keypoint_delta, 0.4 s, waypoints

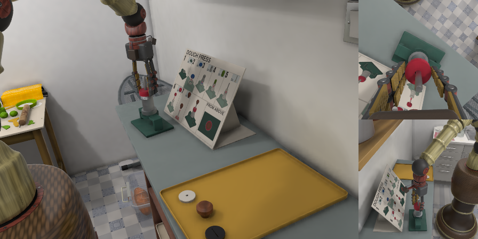R -177 412 1160, 0 100 0, -86 0 52, 55. Camera 574, -5 43 90, 99 11 0

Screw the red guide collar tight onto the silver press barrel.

R499514499486500496518500508
